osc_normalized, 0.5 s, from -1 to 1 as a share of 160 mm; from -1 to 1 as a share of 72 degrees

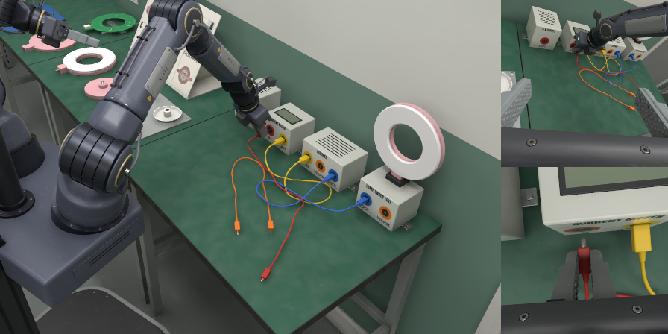R 647 -202 55, 39 -12 -91, -30 -95 0, 12. L 371 143 344, 58 -70 -41, -57 -72 40, 110. Base. Camera -419 -875 934, 65 43 -63, 57 -82 2

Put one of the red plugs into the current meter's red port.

[0.056, -0.021, 0.002, 0.000, 0.000, 0.000, 1.00, 0.000, 0.000, 0.000, 0.000, 0.000, 0.000, -1.00, 0.000, 0.000, 0.000]
